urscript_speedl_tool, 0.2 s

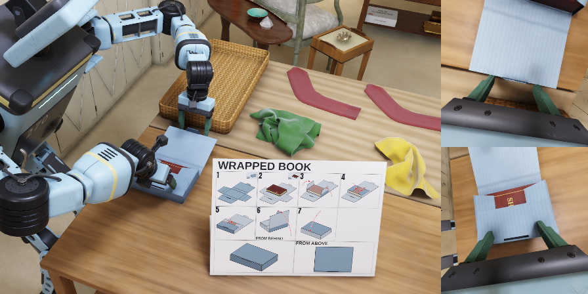R -142 944 895, 16 88 45, 94 0 -33, 90. L -47 953 1144, -7 99 -15, -93 -1 36, 80. Base. Camera 991, 3 67 74, 100 -4 0

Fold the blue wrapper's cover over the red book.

speedl(in_tool([0.000, 0.000, 0.000, 0.00, 0.00, 0.00]), a=5) # right
rq_move(46) # right
speedl(in_tool([0.072, 0.002, -0.100, -0.01, 0.61, 0.00]), a=5) # left
rq_move(71) # left
set_base([0.000, 0.000, 0.00])
